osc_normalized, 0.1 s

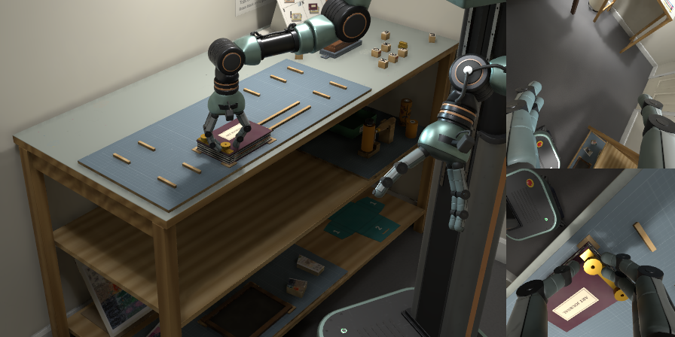R 452 -265 62, 0 0 -100, 97 -24 0, 28, tips 0 -23 145, 12 22 146, -12 22 147. L 379 410 282, 55 31 -77, 80 -44 40, 126, tips 0 75 145, 12 -74 147, -12 -74 147. Base. Camera 1074 1240 1008, -36 -77 -53, -91 41 1

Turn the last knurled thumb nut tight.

[-0.002, -0.002, -0.002, -0.001, 0.000, 0.329, 0.55, 0.000, 0.000, 0.000, 0.000, 0.000, 0.000, 0.000, 0.000, 0.000, 0.000, 0.000, 0.000, 0.000, 0.000, 0.000, -1.00, 0.000, 0.000, 0.000, 0.000, 0.000, 0.000, 0.000, 0.000, 0.000, 0.000, 0.000, 0.000]
